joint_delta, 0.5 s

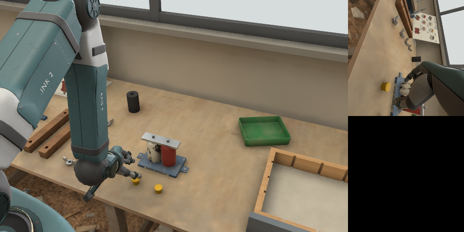R joints -10 59 136 -69 -51, 480 57 65, 49 -39 -78, 67 74 5, 31, tips 15 15 124, 15 78 126, 6 43 73. Torso joints 778. Camera -24 -341 737, 71 36 -61, 44 -90 -2

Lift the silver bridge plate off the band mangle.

R535355487725686501t500499500i500500500m500500500
